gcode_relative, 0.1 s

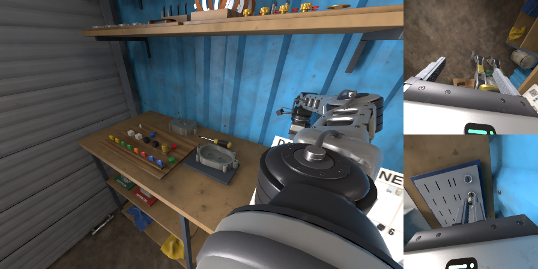R 37 -780 101, 0 1 -100, -2 -100 -1, 11. L 339 300 354, 0 0 -100, 0 -100 0, 110. Base. Head -58 32. Camera 87 -76 508, 45 -72 -53, -85 -53 0

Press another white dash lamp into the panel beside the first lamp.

T1 G91 G1 X0.2 Y-0.1 Z-1.7 A0.0 B0.0 C0.0 S0.0
